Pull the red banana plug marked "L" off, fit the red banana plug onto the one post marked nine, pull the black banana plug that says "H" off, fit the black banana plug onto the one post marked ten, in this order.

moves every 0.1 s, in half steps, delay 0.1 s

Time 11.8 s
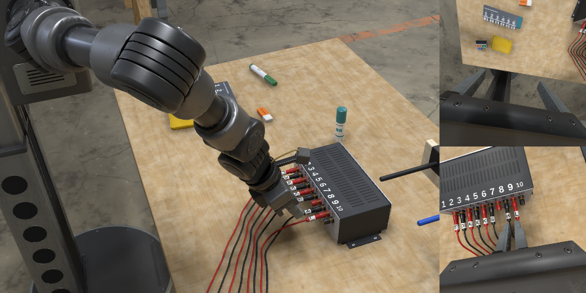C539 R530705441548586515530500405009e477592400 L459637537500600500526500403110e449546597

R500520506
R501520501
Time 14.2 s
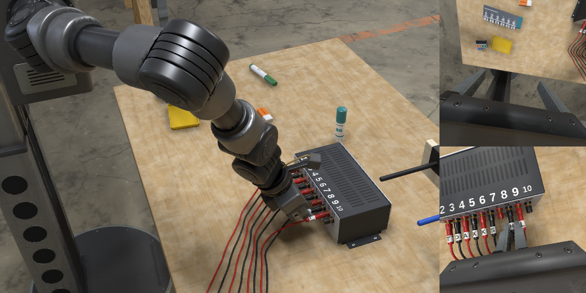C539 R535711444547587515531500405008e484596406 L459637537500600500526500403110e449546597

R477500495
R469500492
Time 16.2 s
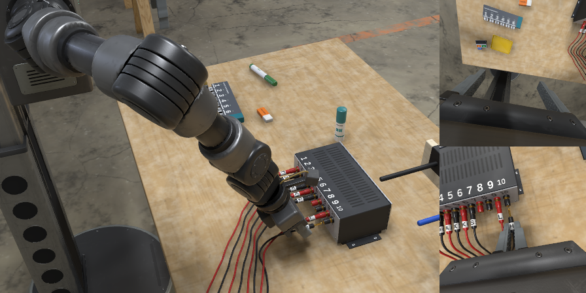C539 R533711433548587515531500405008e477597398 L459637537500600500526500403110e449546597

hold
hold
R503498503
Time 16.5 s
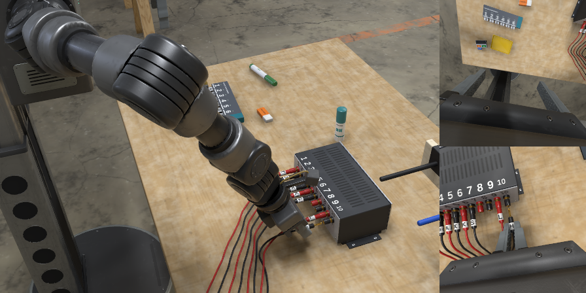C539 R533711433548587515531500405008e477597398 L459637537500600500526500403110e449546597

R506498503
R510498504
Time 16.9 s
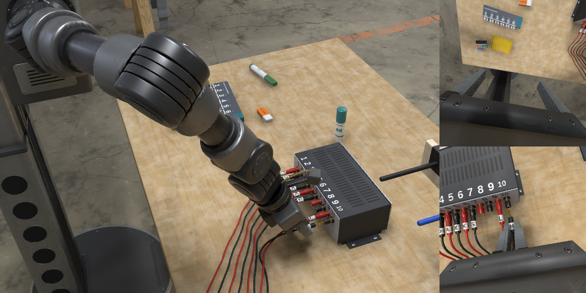C539 R534711434547587515531500405008e477597399 L459637537500600500526500403110e449546597

R518498507
R523498508
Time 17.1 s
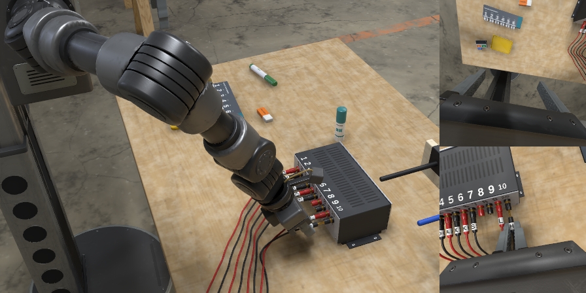C539 R535711434547587515531500405008e478597400 L459637537500600500526500403110e449546597

R528498511
R530498510
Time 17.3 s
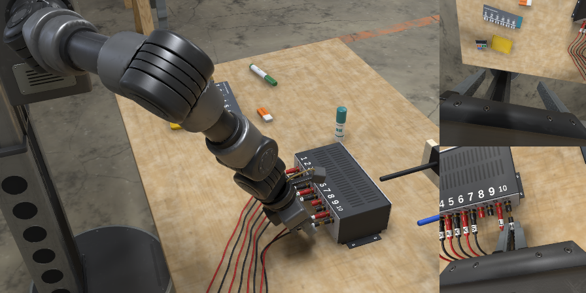C539 R536711434547587515531500405008e480597401 L459637536500600500525500403110e449546596

R528498511
R528500511
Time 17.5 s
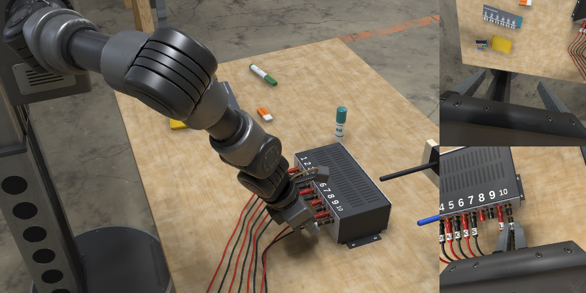C539 R537711435546587515531500405008e481596402 L459637537500600500525500403110e449546596

L506502503
R514498506
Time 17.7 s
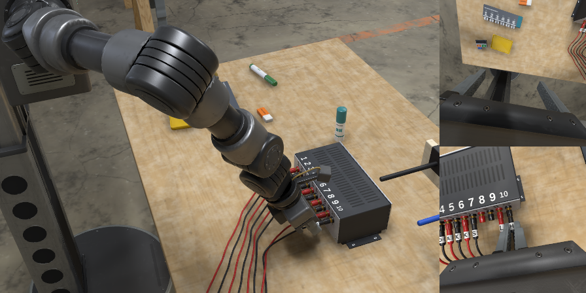C539 R538711435546587515531500405008e481597403 L458637536500600500525500403110e449546596

R506498503
R499498501
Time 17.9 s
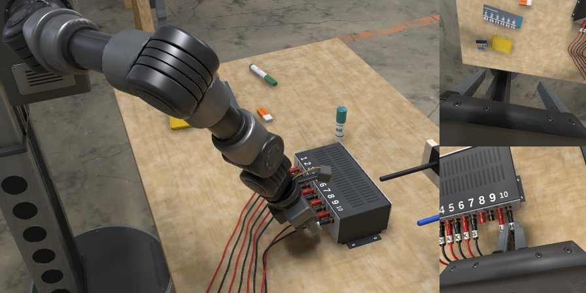C539 R538711435546587515531500405008e481597403 L458637537500600500525500403110e449546597

R494498500
R494498500
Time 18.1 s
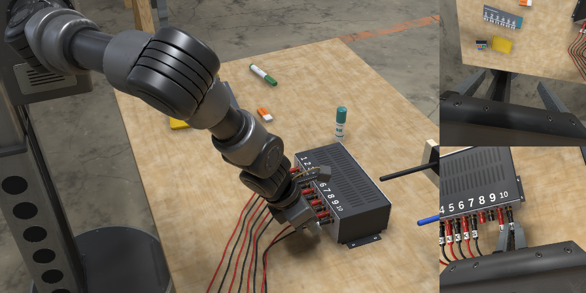C539 R538711435547587515530500405008e481597402 L459637537500600500526500403110e449546597

hold
R494498500
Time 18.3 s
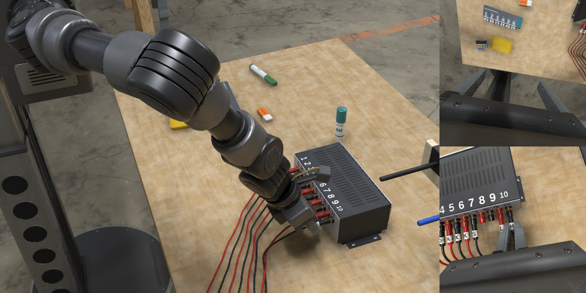C539 R538711435547587515530500405008e481597402 L459637537500600500526500403110e449546597

L499498499
R493498499
L497500500
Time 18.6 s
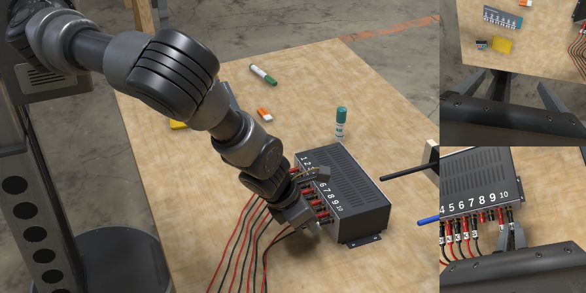C539 R538711435547587515531500405008e480597402 L459637537500600500526500403110e449546597

R493498499500500500510
R493498499500500500504
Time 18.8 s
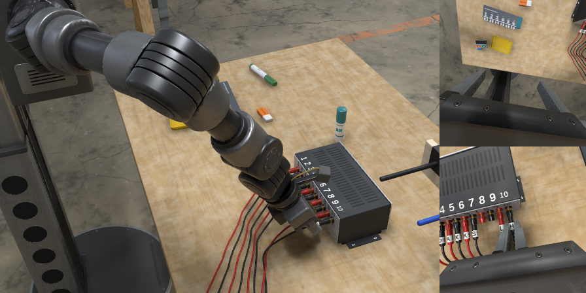C539 R538711435547587516531500405008e480597402 L460637537500600500526500403110e449546597

hold
R492498506
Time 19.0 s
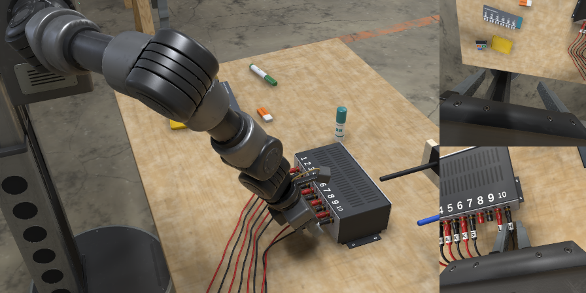C539 R538711434548587515530500405017e480597402 L459637537500600500526500403110e449546597

hold
hold
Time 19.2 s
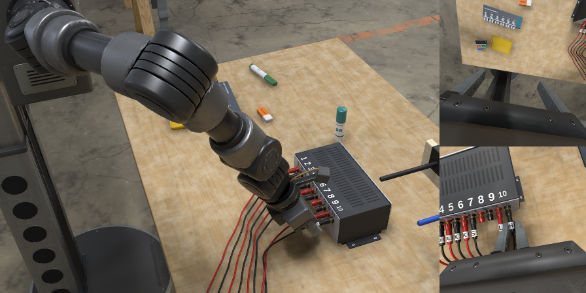C539 R538711435548586515530500405012e480597402 L459637537500600500525500403110e449546597

R494500500
R491500497
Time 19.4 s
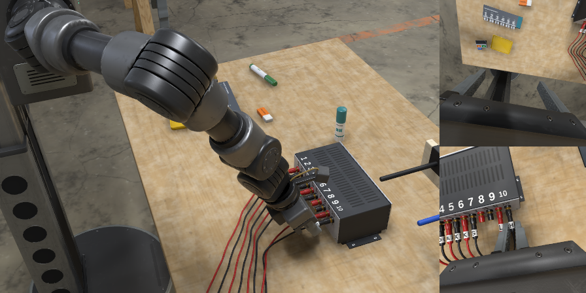C539 R538711435548587515530500405012e480597402 L459637537500600500525500403110e449546597

R487500496
R482500496
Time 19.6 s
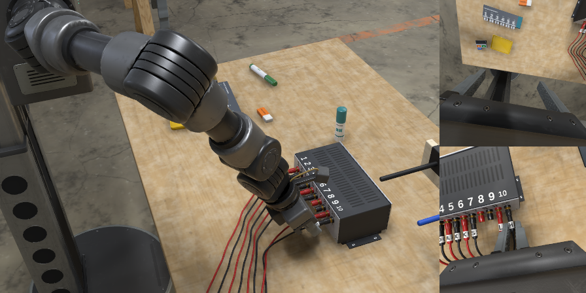C539 R538711434548586515530500405012e480597401 L459637537500600500526500403110e449546597

R476500493
R473500493
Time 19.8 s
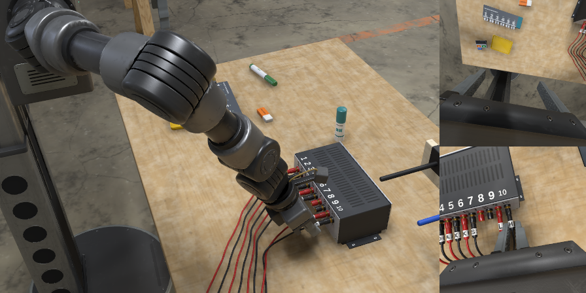C539 R537711434548586515530500405012e479597401 L459637537500600500526500403110e449546597

R475494495499500504500
R483482497497500509500
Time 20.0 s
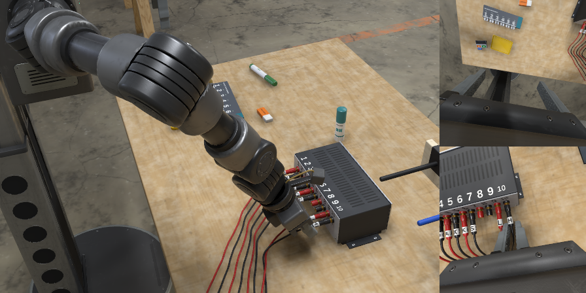C539 R535711433548587515530500405012e478597399 L459637537500600500526500403110e449546597

R490468496496500513500
R491454497496500513500
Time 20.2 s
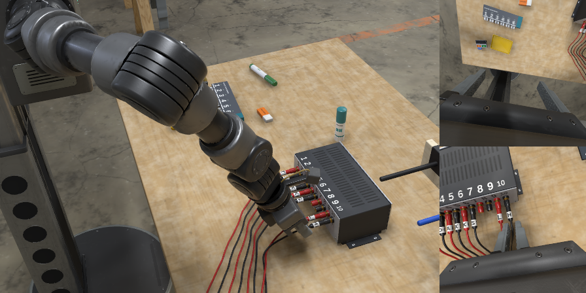C539 R533710433547587515530500405012e477595399 L459637537500600500525500403110e449546597

R491438497496500513540
R491424497494500514540
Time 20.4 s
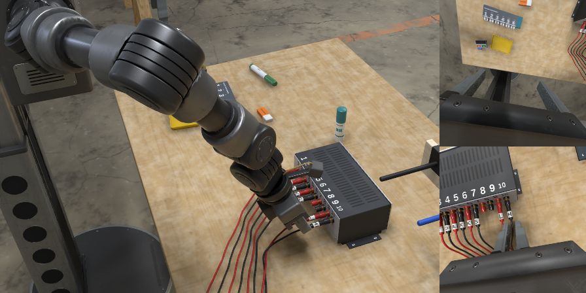C539 R532705432542590513530500405012e476591399 L459637537500600500526500403110e449546597

R493420499494500514540
R496428501496500513529
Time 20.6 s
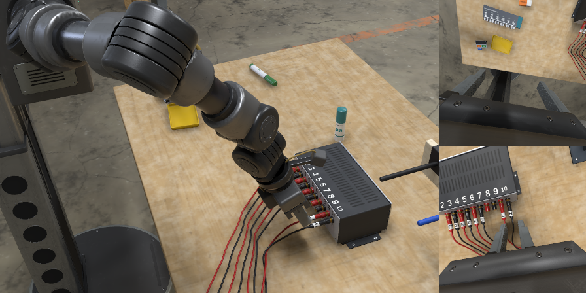C539 R531700432539591513530500405023e474584400 L459637537500600500526500403110e449546597

R499442501497500511500
R500456500497500509500
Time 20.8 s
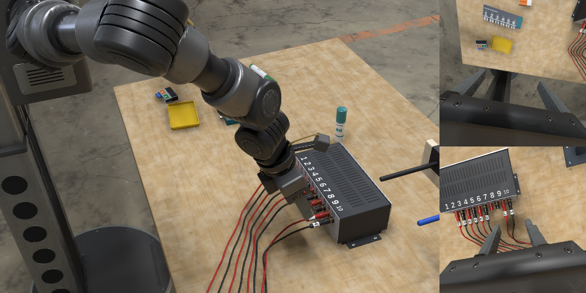C539 R530692432534593511530500405052e473578402 L459637537500600500526500403110e449546597

R501474499
R500488500
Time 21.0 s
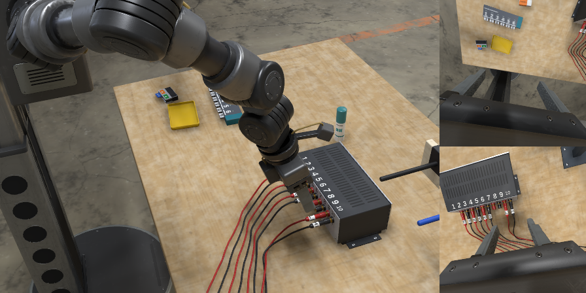C539 R530685432531595510530500405060e472574403 L459637537500600500526500403110e449546597

hold
hold
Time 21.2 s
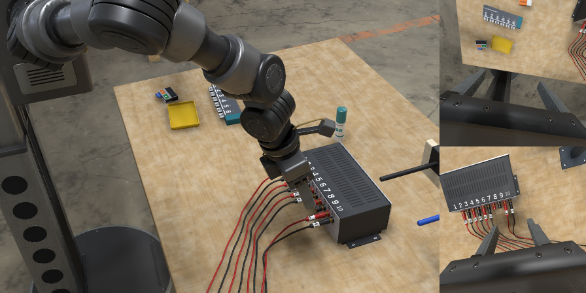C539 R530684432530595509530500405060e472572404 L459637537500600500526500403110e449546597

R500500500
hold
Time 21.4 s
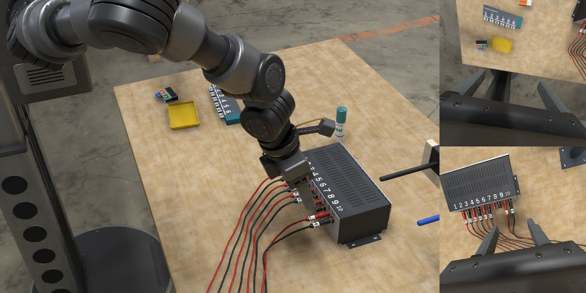C539 R530684432530595509530500405060e472572404 L459637537500600500526500403110e449546597

hold
hold
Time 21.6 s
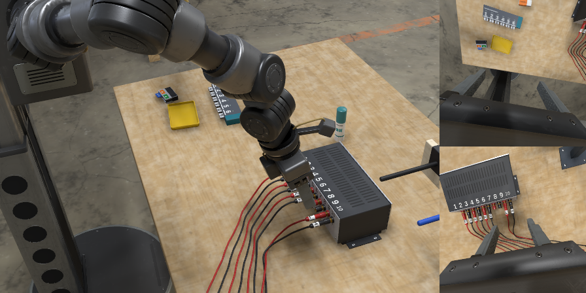C539 R530684432530595509530500405060e472572404 L459637537500600500526500403110e449546597

hold
hold
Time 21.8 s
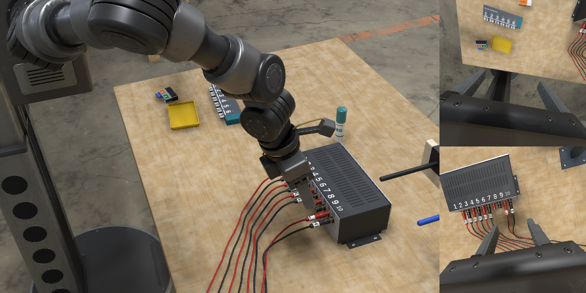C539 R530684432530595509530500405060e472572404 L459637537500600500526500403110e449546597

hold
hold
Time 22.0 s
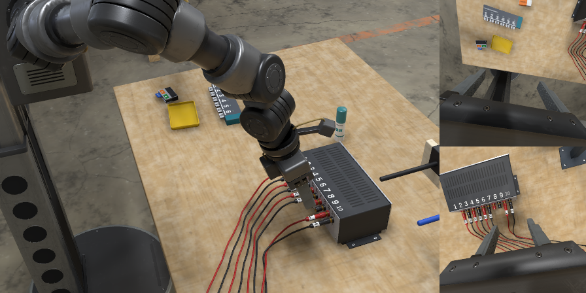C539 R530684432530595509530500405060e472572404 L459637537500600500526500403110e449546597

done
